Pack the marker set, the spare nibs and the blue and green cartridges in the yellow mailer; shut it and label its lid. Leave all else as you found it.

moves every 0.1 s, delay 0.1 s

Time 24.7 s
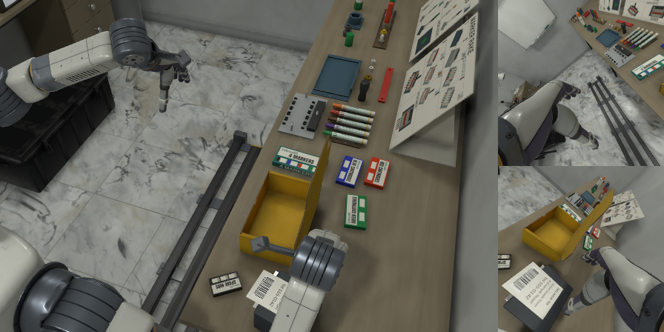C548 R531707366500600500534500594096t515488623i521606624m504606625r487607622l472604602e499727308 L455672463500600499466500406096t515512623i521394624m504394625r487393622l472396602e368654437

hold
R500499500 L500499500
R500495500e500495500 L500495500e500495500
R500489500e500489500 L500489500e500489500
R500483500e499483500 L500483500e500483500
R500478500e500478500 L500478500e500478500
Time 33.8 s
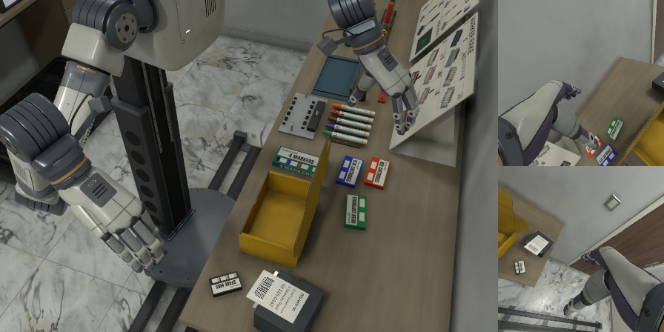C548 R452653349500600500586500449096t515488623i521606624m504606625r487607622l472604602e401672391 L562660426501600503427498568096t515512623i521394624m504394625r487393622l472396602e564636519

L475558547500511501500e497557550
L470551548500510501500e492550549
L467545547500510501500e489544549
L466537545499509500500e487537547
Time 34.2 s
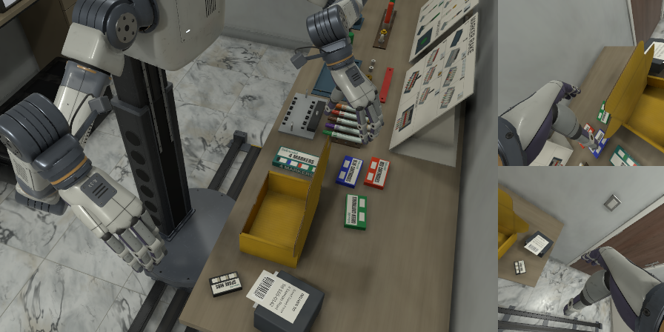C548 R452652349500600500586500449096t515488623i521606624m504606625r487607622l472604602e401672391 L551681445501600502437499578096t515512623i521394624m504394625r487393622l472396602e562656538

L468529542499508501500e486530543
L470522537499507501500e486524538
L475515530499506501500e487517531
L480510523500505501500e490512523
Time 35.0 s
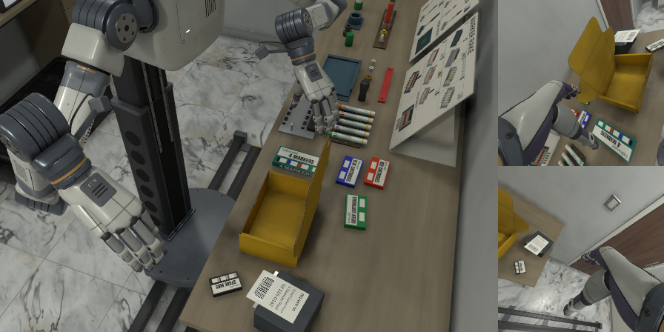C548 R452653349500600500586500449096t515488623i521606624m504606625r487607622l472604602e401672391 L536692463500600500448500585096t515512623i521394624m504394625r487393622l472396602e555669558

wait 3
R502500500500499499500
R504501501500497498500
R507502502500494496500e499503504
R510503504500492494500e497504505
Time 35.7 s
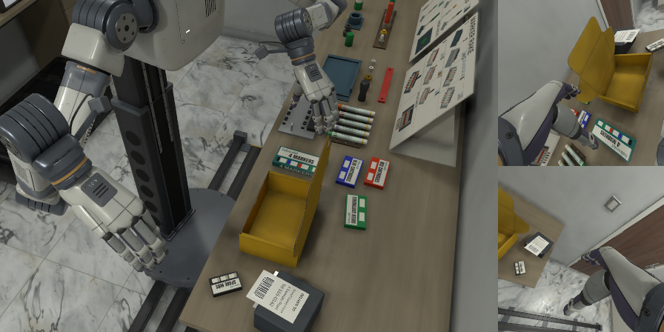C548 R453653349502600500588498452096t515488623i521606624m504606625r487607622l472604602e401673392 L536692463500600500448500585096t515512623i521394624m504394625r487393622l472396602e555668558

R513503505499490492500e497505506
R516503507499488490500e499508507
R518501508499487487500e499508509
R520500510500486484500e499509511
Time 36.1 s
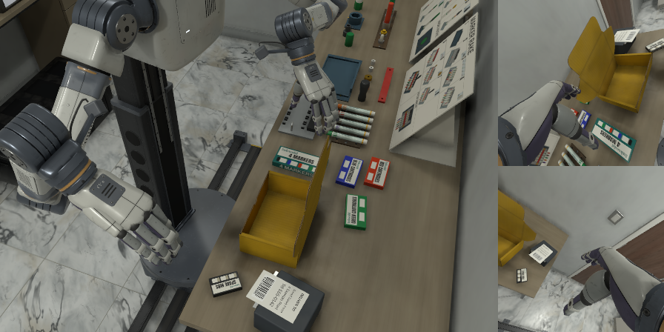C548 R459654352513599500593488465096t515488623i521606624m504606625r487607622l472604602e400675394 L536692463500600500448500585096t515512623i521394624m504394625r487393622l472396602e555669558

R521498511500485482500e498510512
R521496512500485479500e498511513
R521492512499486476500e497512515
R518488512500488473500e496513517
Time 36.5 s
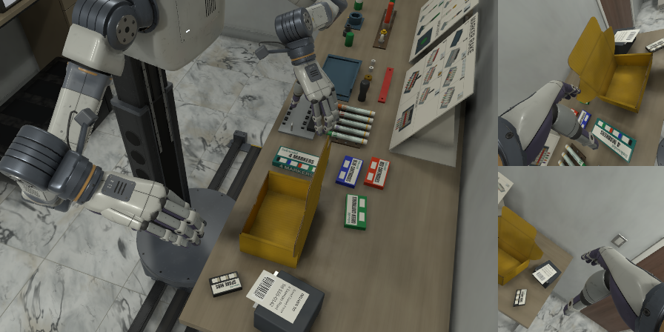C548 R468652356537593504592464484096t515488623i521606624m504606625r487607622l472604602e399679399 L536692463500600500448500585096t515512623i521394624m504394625r487393622l472396602e555668558

R516484511501489470500e496513519
R511480508502492467500e496514521
R505476504503496465500e495514523
R498474498504501464500e494514525
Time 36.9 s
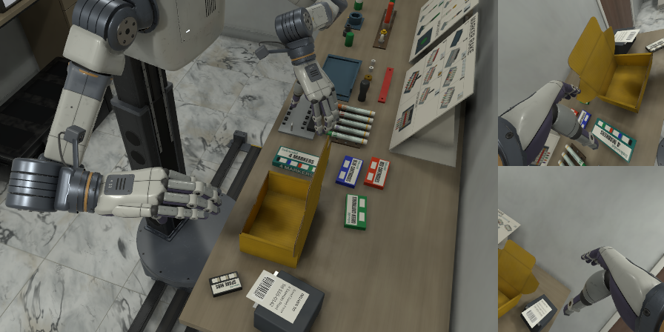C548 R475645360570570512571430494096t515488623i521606624m504606625r487607622l472604602e398684407 L536692463500600500448500585096t515512623i521394624m504394625r487393622l472396602e555668558

R490473490506505463500e494513526
R482473482508510462500e494512526
R475474475509514463500e494510526
R470476471509516466500e493507522
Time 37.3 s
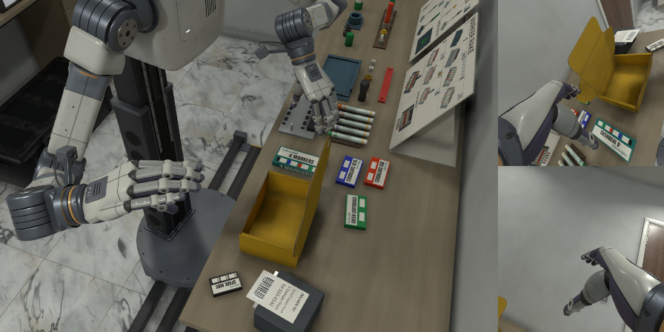C548 R473634357594533510535407486096t515488623i521606624m504606625r487607622l472604602e396688414 L536692463500600500448500585096t515512623i521394624m504394625r487393622l472396602e555668558

R470475470508518470500e493504516
R475474471507518474500e492500508
R484472474506517479500e492496501
R493473476507516484500e492493494
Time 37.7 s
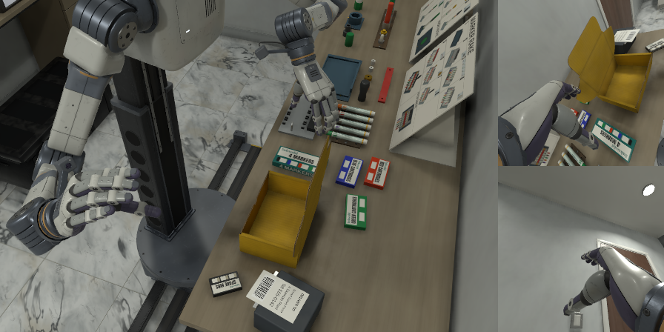C548 R461621343598489486486405472096t515488623i521606624m504606625r487607622l472604602e392689420 L536692463500600500448500585096t515512623i521394624m504394625r487393622l472396602e555668558

R500477477508515489500e492492491
R507486478511514494500e493491489
R514496478514511500500e493490489
R521507481516508505500e493490489
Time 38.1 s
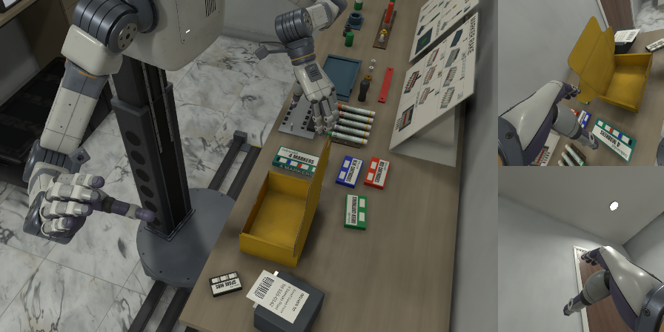C548 R460613335592479468468411467096t515488623i521606624m504606625r487607622l472604602e389686417 L536692463500600500448500585096t515512623i521394624m504394625r487393622l472396602e555669558

R527516486517505511500e493490489
R533526492518502516500e493490490
R537533499518498520500e495490490
R543544505518493524500e498490488
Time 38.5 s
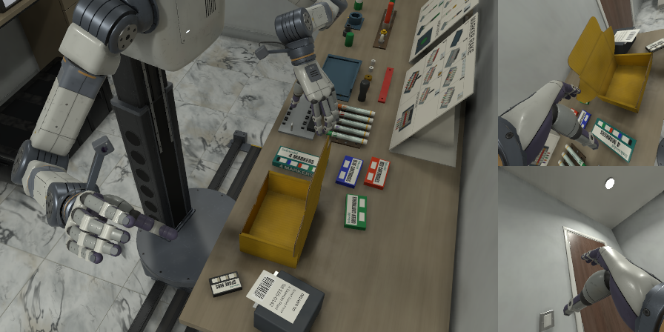C548 R472621328591503458478418447096t515488623i521606624m504606625r487607622l472604602e386681412 L536692463500600500448500585096t515512623i521394624m504394625r487393622l472396602e555668557

R545554508518490527500e503493486
R543561506518488529500e511497484
R538564504518488528500e518500484
R533561504517487526500e524502483
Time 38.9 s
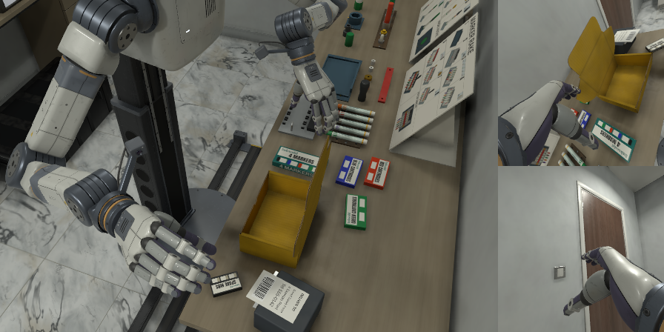C548 R489644331587544476514432428096t515488623i521606624m504606625r487607622l472604602e390680406 L536692464500600500448500585096t515512623i521394624m504394625r487393622l472396602e555668557

R529557506516486524500e526503483
R525550511514484522500e527502483
R522543515512483521500e526500484
R519537519511481519500e525499485
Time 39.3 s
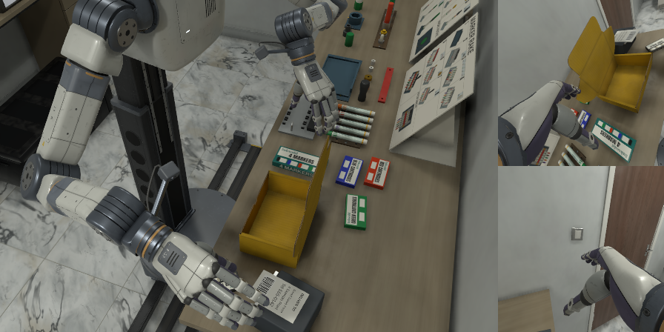C548 R499666335570571504547457423096t515488623i521606624m504606625r487607622l472604602e400681400 L536692463500600500448500585096t515512623i521394624m504394625r487393622l472396602e555668557

R515530521509481517500e524498486
R512524522508481515500e522497487
R509519522507481513500e520496488
R506515521506481511500e518496489
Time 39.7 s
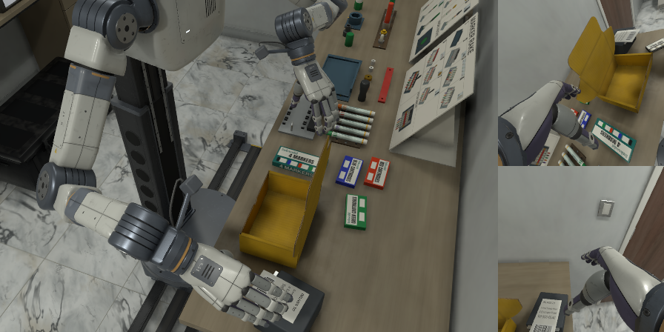C548 R504678344549583529573480435096t515488623i521606624m504606625r487607622l472604602e409680395 L536692463500600500448500585096t515512623i521394624m504394625r487393622l472396602e555668557

R503511519505483509500e516496490
R502507517504485508500e514496491
R501505515503486507500e512495493
R500503512503488505500e511496494
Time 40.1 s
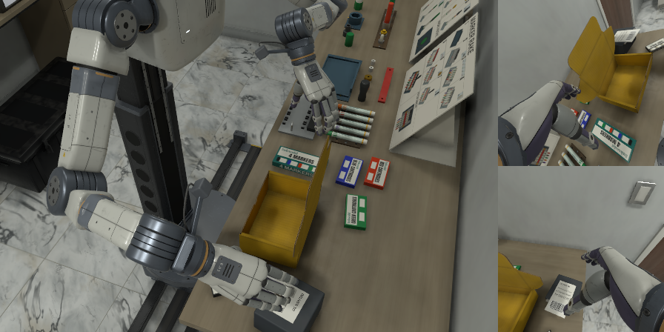C548 R505682352532585542586492450096t515488623i521606624m504606625r487607622l472604602e413679392 L536692463500600500448500585096t515512623i521394624m504394625r487393622l472396602e555669557

R499502510503490504500e509497495
R499502508502492503500
R500501505501495502500
hold
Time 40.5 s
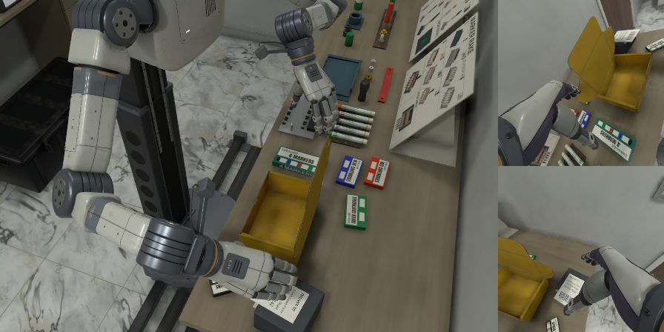C548 R504683356520585549593499463096t515488623i521606624m504606625r487607622l472604602e417677390 L536692463500600500448500585096t515512623i521394624m504394625r487393622l472396602e555669558

R500500501500499500500
hold
hold
Rt500503501i500497501m500496500r500497500l500498501 L511500497500504500500
Rt500512501i500488501m500488500r500488500l500491505 L523500494500509500500
